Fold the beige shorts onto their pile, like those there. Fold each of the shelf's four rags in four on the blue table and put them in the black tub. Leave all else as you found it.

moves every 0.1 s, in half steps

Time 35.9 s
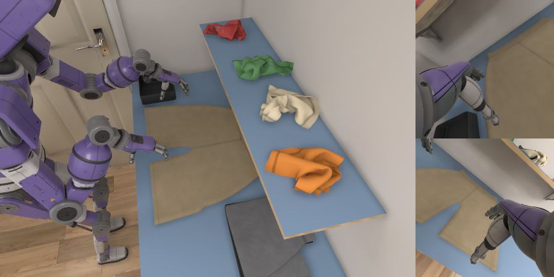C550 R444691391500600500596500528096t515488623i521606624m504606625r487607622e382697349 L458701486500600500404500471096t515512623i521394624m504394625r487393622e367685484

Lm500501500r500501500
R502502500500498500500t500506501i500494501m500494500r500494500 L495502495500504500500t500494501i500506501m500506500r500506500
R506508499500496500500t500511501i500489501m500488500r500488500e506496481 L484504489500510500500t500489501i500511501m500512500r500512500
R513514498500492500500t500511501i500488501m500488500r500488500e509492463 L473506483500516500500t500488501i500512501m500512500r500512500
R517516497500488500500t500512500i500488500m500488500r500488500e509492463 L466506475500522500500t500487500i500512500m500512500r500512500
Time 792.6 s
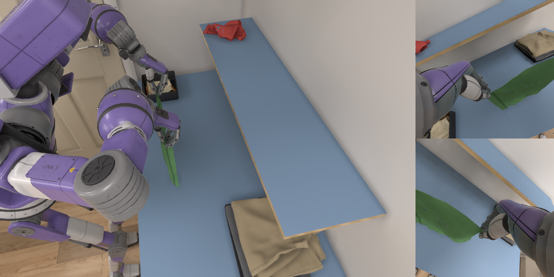C550 R465659385486599494596515523000t514538626i520551626m504550626r487547622e461597307 L451659442491596475404485477000t515459625i522448626m504452627r487453622e380613505

R498506498491498502500 L497510504491498502500
R497508495491498504500 L495510503489498504500
R497510495489498504500 L495508503487498504500
R496510497489498504500 L495508503489498502500
R496508497489498504500 L495510503491498502500
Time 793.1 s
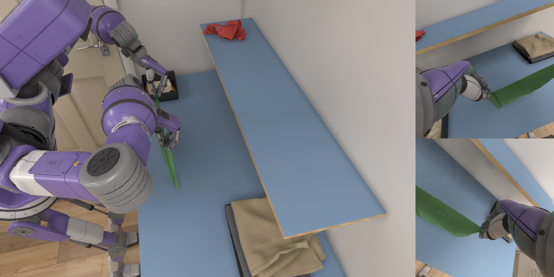C550 R464661384483597485595520523000t514539626i520551626m504549626r487547622e462597310 L450661443489593465405480477000t515459625i522448626m504452627r487453622e376616505

R498506498491500502500 L495508503493500503500
R500504498496500501500 L498506502493500503500
hold
R498502500
hold
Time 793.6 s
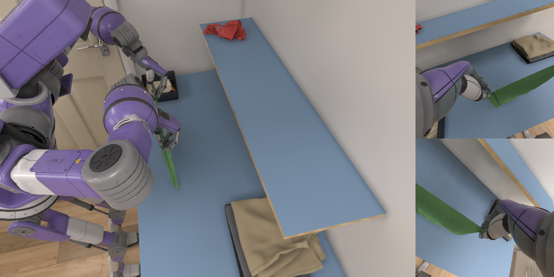C550 R464662383482597482595522523000t514539626i520551626m504549626r487547622e462596312 L450662443487592462405478478000t515459625i522448626m504452627r487453622e375616506

R500500500
hold
hold
hold
hold
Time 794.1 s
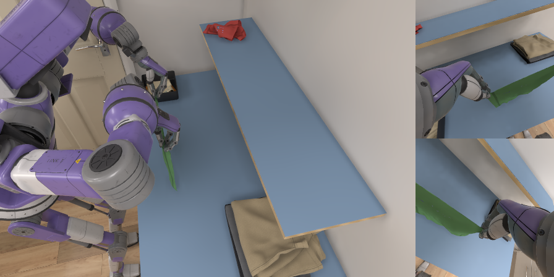C550 R464662383482597482595522523000t514539626i520551626m504549626r487547622e462597312 L450662443487592462405478478000t515459625i522448626m504452627r487453622e375616506

hold
hold
hold
hold
hold
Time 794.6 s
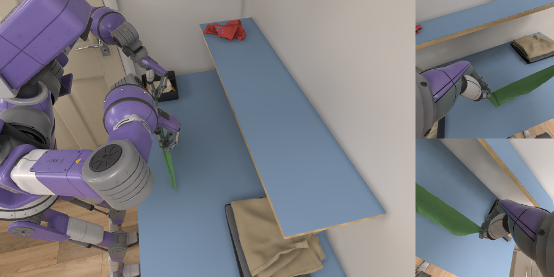C550 R464662383482597482595522523000t514539626i520551626m504549626r487547622e462596312 L450662443487592462405478478000t515459625i522448626m504452627r487453622e375616506

hold
hold
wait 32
R501500494500504500500 L501494496502500500500
R502500488500510498500 L502488490506500501500
R503502482502516498500 L503482484508502501500
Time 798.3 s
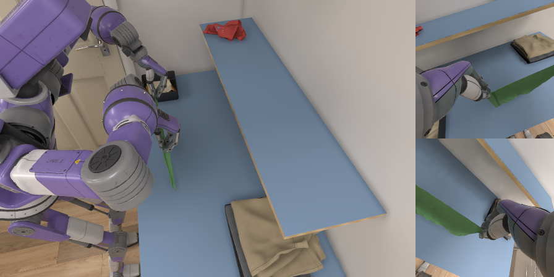C550 R464662382482597483596521519000t514539626i520551626m504549626r487547622e462597311 L450661442487592464405478478000t515459625i522448626m504452627r487453622e377616505

R502502480502520498500 L504476480510502502500e533476496
R502502476502524498500e495498485 L504474476511502504500
R503502474503524496500e493494484 L505474474511502504500
R505504474503524496500 L505474472512504502500
R504506476503526496500 L505476472512504502500
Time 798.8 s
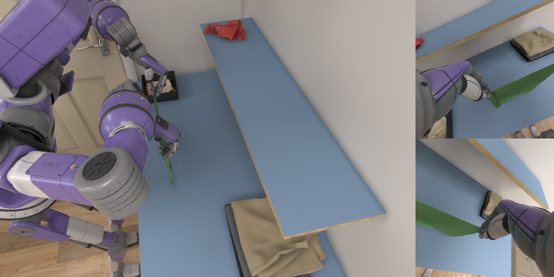C550 R465662376481598490598519499000t514539626i520551626m504549626r487547622e461596307 L451654436484595473405478478000t515459625i522448626m504452627r487453622e387608503

R502508476503526496500 L506476471513504505500
R502508476503524496500 L506476469513502505500
R504510478503524496500 L507480471512502502500
R504510480503522496500 L507482473510504502500
R501508486500516498500 L504486478508502501500
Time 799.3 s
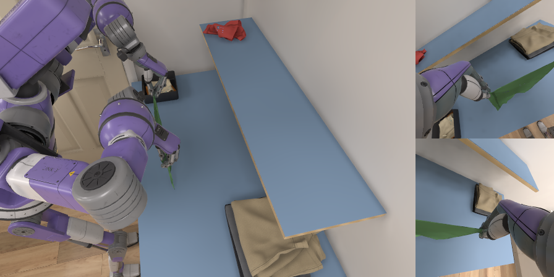C550 R466665370483598497596516477000t514539626i520551626m504549626r487547622e460598304 L452649428481597485405478478000t515459625i522448626m504452627r487453622e400601496

R500506490500512498500 L503490484508500501500
hold
R500500498500502500500 L501498496
L500500500
hold
hold
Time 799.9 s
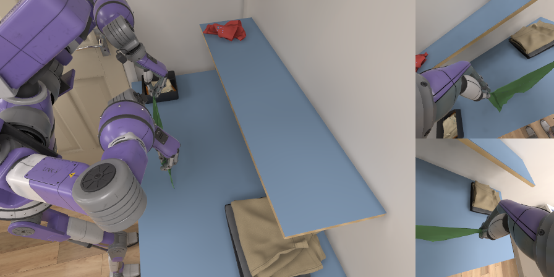C550 R466666369483599498595515472000t514539626i520551626m504549626r487547622e460599304 L453647426480597488405478477000t515459625i522448626m504452627r487453622e404599494

hold
hold
hold
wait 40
R500502500500498500500 L500504500498500500500
R500502500500496502500 L500510502496500499500
